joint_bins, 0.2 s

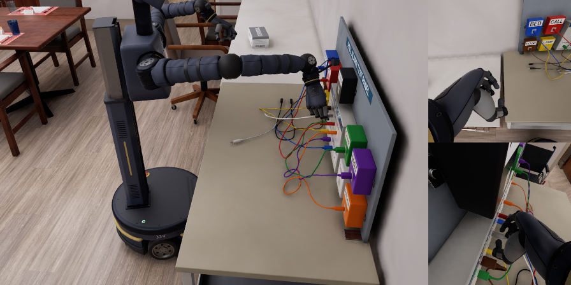R joints 104 28 -122 46 -102 82 -46, 733 -421 145, 42 -2 -91, -27 -96 -10, 10, tips 17 30 106, 17 65 108, 7 44 73, -10 41 63, -21 39 57. L joints 104 88 -85 132 90 -60 62, 438 251 224, 4 -50 -87, -100 -7 0, 13, tips 17 -27 107, 17 -67 107, 6 -43 74, -10 -40 66, -21 -39 59. Torso joints 597. Base. Camera 173 -1664 941, 7 82 -57, 99 -12 -4

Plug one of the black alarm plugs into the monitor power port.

148 146 127 168 124 137 136 26 128 128 128 128 128 128 127 128 128 128 128 129 128 128 129 128 128 128 128 128 128 128 35 128 128 128 128 128 128 128 128 128 128 128 128 128 128 128 128 128 128 128
